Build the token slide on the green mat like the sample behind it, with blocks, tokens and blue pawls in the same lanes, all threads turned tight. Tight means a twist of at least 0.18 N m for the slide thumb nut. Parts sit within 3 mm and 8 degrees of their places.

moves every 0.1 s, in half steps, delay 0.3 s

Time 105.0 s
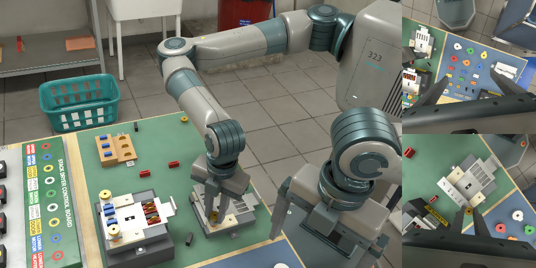C541 R519699394500600500584500446025e491632475 L553645335500600500575500434128e637591331

R502498501500634500500
R502498501500634500500
R502498501500634500500
R504498501500634500500
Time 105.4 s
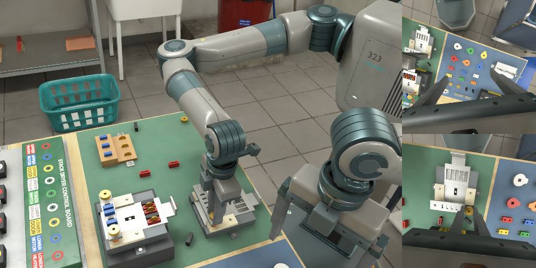C541 R519699394500600500526500404025e491633475 L553645335500600500575500434128e637591331

R504496501500634500500
R504496501500634500500
R504496501500634500500
R503496503500634500500
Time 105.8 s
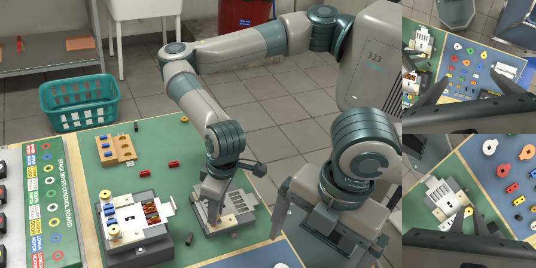C541 R519699394500600500452500412025e491635474 L553645335500600500575500434128e637591331

R503496503500636500500
R503496503500636500500
R503496503500634500500e503510497
R504496501500634500500
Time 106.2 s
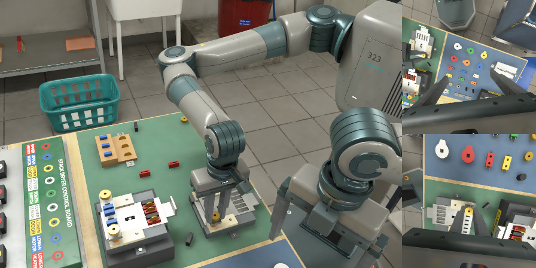C541 R519699394500600500404500471025e492638474 L553645335500600500575500434128e637591331

R504496501500630500500
R502496501500606500500
R502496501500578500500
R502496501499556502500
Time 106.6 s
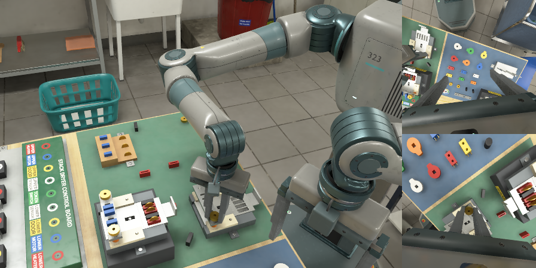C541 R519699394500600500411500546024e492640475 L553645335500600500575500434128e637591331

R502496501499548502500
R502496501499544502500
R502496501500548500500
R502496501500572500500
